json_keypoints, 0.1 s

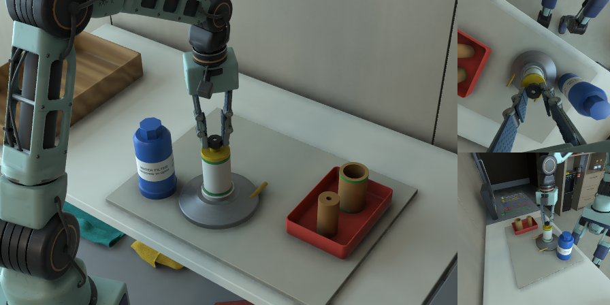R 463 -152 189, 0 1 -100, -44 90 1, 29. Base. Camera -664 -538 1116, 74 23 -63, 27 -96 -4
{"arm": {"points": [462.5, -152.7, 308.6, 473.2, -173.9, 188.5, 452.0, -130.2, 188.8]}, "base": [0.0, 0.0, 0.000]}

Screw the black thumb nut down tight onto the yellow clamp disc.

{"arm": {"points": [463.8, -152.6, 307.6, 462.5, -162.0, 187.6, 462.7, -142.0, 187.7]}, "base": [-0.1, 0.1, 0.000]}
